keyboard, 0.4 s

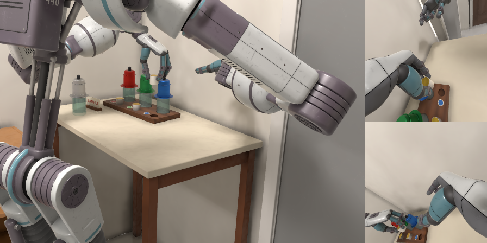R 114 321 1655, -61 25 75, 78 0 63, 50, tips 21 10 153, 21 106 155, 9 54 93. L -97 392 1841, -1 100 0, -98 0 19, 25, tips 21 -33 153, 34 -77 155, 9 -79 154. Base. Camera 581, 1 30 95, 100 -4 0

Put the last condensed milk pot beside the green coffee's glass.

L> f67 e8 x15
